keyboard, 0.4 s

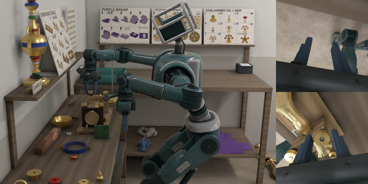R -260 526 2007, 0 100 0, -91 0 41, 39. L -51 559 1534, 0 100 0, 3 0 100, 40. Base. Camera 1420, 0 25 97, 100 -1 0

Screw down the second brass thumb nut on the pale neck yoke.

R> d1 r1 w1 q10
